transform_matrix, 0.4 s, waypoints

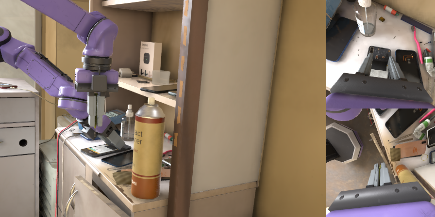R 519 -151 148, 0 -1 -100, 99 -17 0, 7. L 655 47 24, 68 19 -70, 27 -96 1, 44. Camera 237 -937 350, 50 84 -19, 86 -50 7
right matrix: 0.168 0.986 0.004 0.519 0.986 -0.168 -0.005 -0.151 -0.004 0.005 -1.000 0.148; gripper: 0.007
left matrix: 0.676 0.271 0.685 0.655 0.195 -0.962 0.189 0.047 0.710 0.006 -0.704 0.024; gripper: 0.044

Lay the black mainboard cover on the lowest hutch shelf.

right matrix: 0.168 0.986 0.004 0.519 0.986 -0.168 -0.005 -0.151 -0.005 0.004 -1.000 0.148; gripper: 0.000
left matrix: 0.682 0.271 0.680 0.655 0.192 -0.963 0.191 0.047 0.706 0.000 -0.708 0.026; gripper: 0.040
